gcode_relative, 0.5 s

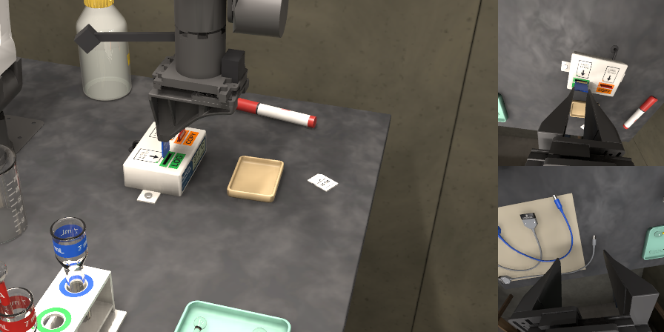R 399 -297 127, -1 5 -100, -4 100 5, 75. L 313 313 83, -1 -1 -100, 0 100 -1, 23. Camera 604 -421 579, -20 79 -57, 97 26 2

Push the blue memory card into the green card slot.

T2 G91 G1 X2.0 Y0.1 Z-4.9 A0.0 B0.0 C0.0 S20.5
